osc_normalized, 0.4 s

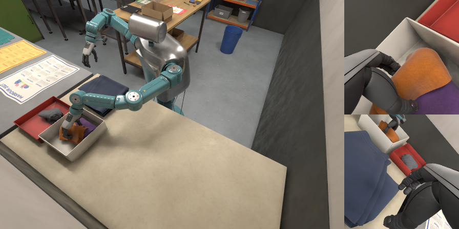R 489 -230 971, 3 2 -100, 84 54 3, 60, tips 15 9 124, 21 85 125, 4 84 125. L 756 180 850, 0 0 -100, -90 -43 0, 61, tips 15 -11 124, 21 -87 125, 4 -87 124. Base. Camera 621 875 1684, -39 -48 -79, -82 56 7

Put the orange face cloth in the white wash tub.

[0.000, 0.000, 0.000, 0.000, 0.000, 0.000, -0.26, 0.000, 0.000, 0.000, 0.000, 0.000, 0.000, 0.000, 0.000, 0.000, -0.031, -0.015, -0.002, 0.000, 0.000, 0.000, -0.52, 0.000, 0.036, 0.000, 0.000, -0.026, 0.001, 0.000, -0.003, 0.007, 0.000, 0.000, 0.000]
